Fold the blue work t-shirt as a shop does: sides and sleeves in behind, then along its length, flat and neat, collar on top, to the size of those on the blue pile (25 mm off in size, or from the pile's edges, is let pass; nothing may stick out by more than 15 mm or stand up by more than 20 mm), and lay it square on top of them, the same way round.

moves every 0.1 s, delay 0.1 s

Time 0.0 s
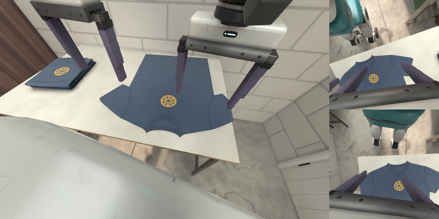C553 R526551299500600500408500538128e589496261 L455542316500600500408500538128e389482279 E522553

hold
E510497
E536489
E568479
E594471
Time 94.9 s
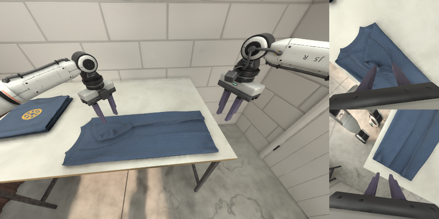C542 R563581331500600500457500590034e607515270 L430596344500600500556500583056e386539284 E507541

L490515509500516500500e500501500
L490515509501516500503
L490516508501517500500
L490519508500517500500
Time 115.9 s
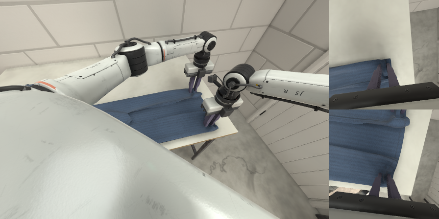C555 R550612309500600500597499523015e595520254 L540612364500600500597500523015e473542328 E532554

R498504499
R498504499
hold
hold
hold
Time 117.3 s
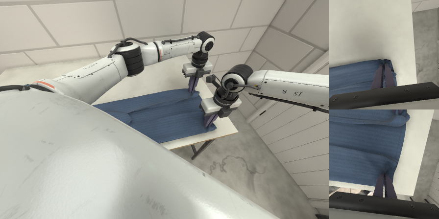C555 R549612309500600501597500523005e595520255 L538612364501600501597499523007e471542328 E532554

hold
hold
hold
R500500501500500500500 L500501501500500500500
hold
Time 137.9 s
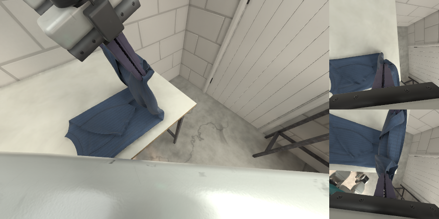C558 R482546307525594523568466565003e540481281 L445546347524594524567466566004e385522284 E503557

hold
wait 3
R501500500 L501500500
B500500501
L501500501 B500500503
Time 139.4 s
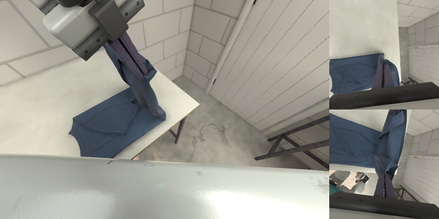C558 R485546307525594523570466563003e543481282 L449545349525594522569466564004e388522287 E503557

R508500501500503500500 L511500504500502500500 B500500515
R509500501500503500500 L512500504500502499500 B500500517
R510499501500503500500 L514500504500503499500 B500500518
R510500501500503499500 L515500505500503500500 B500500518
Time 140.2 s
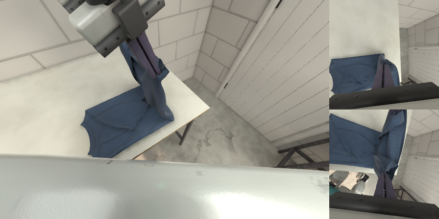C558 R494546308528594520575466556003e550480282 L462545353527594520575466557004e398521294 E503557

R514500501500504500500 L520500505500504500500 B500500523
R514500500500504500500 L521500505500504500500 B500500523
R515500500500504500500 L522500505500504500500 B500500523
R515500500500505500500 L522500504501504500500 B500500523
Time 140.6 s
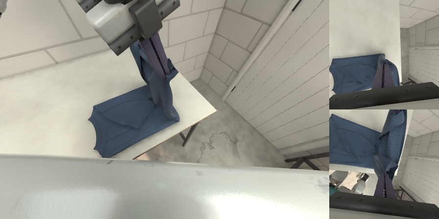C558 R501546308529594519579466551003e555479282 L471546355528594518579466552004e405520298 E503557

R515500499499505500500 L523500504501504500500e515494506 B500500524
R515499498499504500500 L523499503500504499500 B500500525
R516500498500504500500 L523499503500504499500 B500500525
R516500499500505499500 L524500503500505500500 B500500524
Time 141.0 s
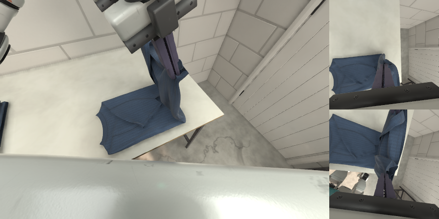C558 R508546308530594516582466546003e561479282 L481545356530594517582466547004e412518301 E503557

R516500499500505499500 L524500502500505500500 B500500524
R516500498500505500500 L524500502500505500500 B500500524
R516500497500505500500 L524500502501504500500 B500500524
R515500497500505500500 L524500501501504500500 B500500524
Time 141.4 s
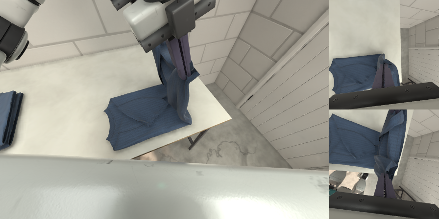C558 R515546307531594514585466539003e567479282 L492546357531594514585466540004e422517303 E503557

R515500497500505500500 L523500500500505500500 B500500523
R515500497500504500500 L523500500500505500500 B500500522
R515500496500504500500 L524500500500504500500 B500500522
R514499496500505500500 L523499500500504500500 B500500522
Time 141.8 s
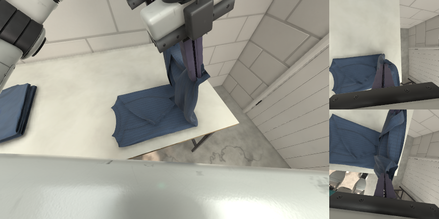C558 R520546306532594512588466534003e572479280 L501546357532594512588466535004e429516305 E503557

R514499496500505499500 L521500499500504500500 B500500521
R514500496499504499500 L520500499500504500500 B500500520
R513500496499504500500 L521500498500504499500 B500500519
R513500496500504500500 L521500498501504499500 B500500518
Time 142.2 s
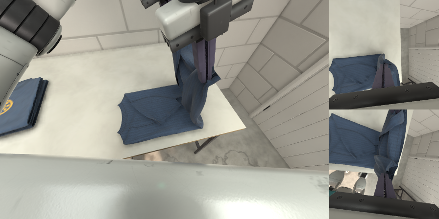C558 R527546304533594509590466527003e578479279 L512546357533594509590466528004e439515305 E503557

R512500496500504500500 L519500498501503500500 B500500517
R511500496500503500500 L518499498500503500500 B500500515
R511500496500503500500e509498494 L517499498500503500500 B500500514
R510500496500503500500 L516500498500503500500 B500500513
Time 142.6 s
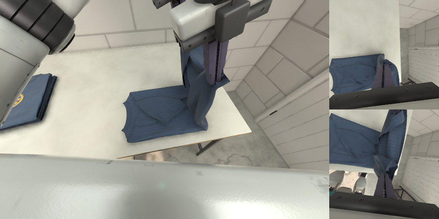C558 R532546302533594508591466523003e582478277 L520545356533594508591466523004e447513304 E503557

R508500496500503500500 L514500497500503500500 B500500512
R508500497500503500500 L512500498500503500500 B500500511
R507500498500502500500 L511500498500502500500 B500500510
R507499498500502500500 L511500498500502500500 B500500508
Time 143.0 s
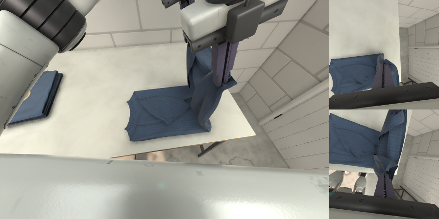C558 R535546301533594506592466519003e585478275 L525545355533594507592466520004e452512303 E503557

R506499497500502500500 L510499498 B500500507
R505500497500502500500 L508499498500501500500 B500500505
R504500498 L506500499500501500500 B500500504
R503500499500501500500 L506500499500502500500
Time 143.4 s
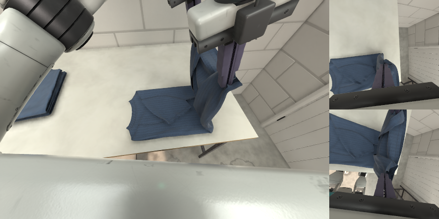C558 R538545300533594506593466516003e588478274 L529545354533594506592466518004e457511302 E503557

R503500499 L505500499
R502500499500501500500 L503500499
R501500499 L502500499
L501500500
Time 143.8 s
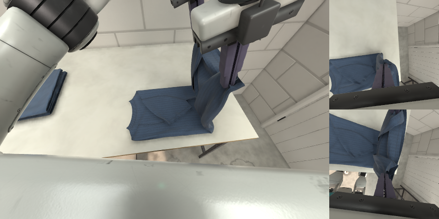C558 R539545299533594505593466515003e588478274 L531545354533594505593466516004e459511301 E503557

hold
hold
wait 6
R496503499 L495503500
R490506498500500499500 L490506499500500499500
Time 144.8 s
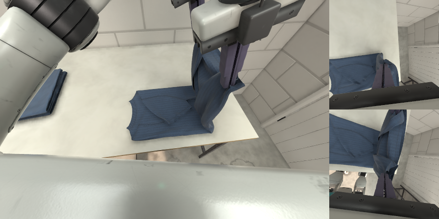C558 R539546299533594505593466515003e588478274 L531545354533594505593466516004e458511302 E503557

R484509498500500498500 L484509498500500498500
R481511497500500498500 L480511498500501497500
R480513497500500498500 L479513497
R480513497500501498500 L480514497500501498500
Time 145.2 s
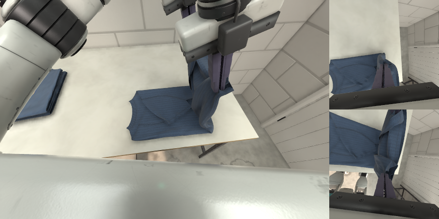C558 R532550298536593505592464515003e579478278 L523550353536593506592463515004e445519305 E503557

R480513497500501498500 L480514498500501498500
R480514497501500498500 L479514498500501498500
R480515497501500498500 L480514498500500498500
R481515498500500498500 L481514498500500498500
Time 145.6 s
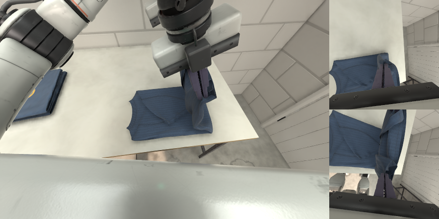C558 R523556297539592506591460514003e568479282 L514556352539592506591461514004e433526306 E503557

R482515498500500498500 L481515498499500498500
R482515498 L481516498499500498500
R481515498500500499500 L481516498500500498500
R481516498500500498500 L481516498500501498500e476511494
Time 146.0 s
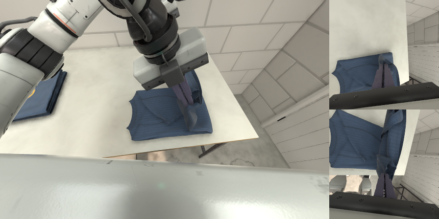C558 R515563296542591505590458514003e557482285 L506563351542591506590458515004e423533304 E503557

R482517498501499498500 L482517498500501498500
R483517498501499498500 L482517498500500498500
R483517498 L483517498500500498500
R483517498500500499500 L483516498500500498500
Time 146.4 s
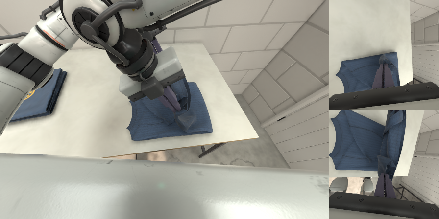C558 R507570295545589506588455514003e547486286 L498570350545589506588455514004e413538301 E503557

R486514498500500499500 L486514499
R490510499500500499500 L490510499500500499500
L496505499
R499501500 L499501500
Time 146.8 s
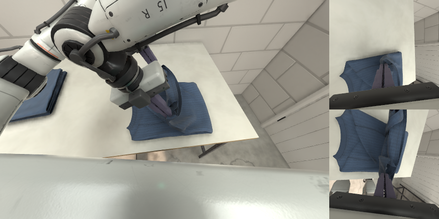C558 R502576294546588506587453514003e541490287 L493576350546588506587453514004e409542298 E503557

hold
hold
hold
R501500500 L502500500 B500500501
